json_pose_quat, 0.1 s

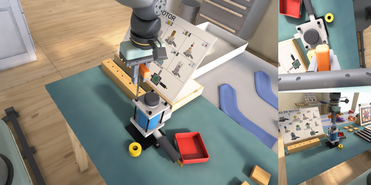R 502 -19 1090, 0 0 -100, -98 20 0, 19. Camera 200 -342 1474, 49 51 -71, 78 -62 9
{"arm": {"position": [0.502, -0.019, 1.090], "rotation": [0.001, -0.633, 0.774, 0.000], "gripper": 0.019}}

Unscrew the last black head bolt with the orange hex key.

{"arm": {"position": [0.500, -0.019, 1.089], "rotation": [0.001, -0.809, 0.588, 0.000], "gripper": 0.000}}
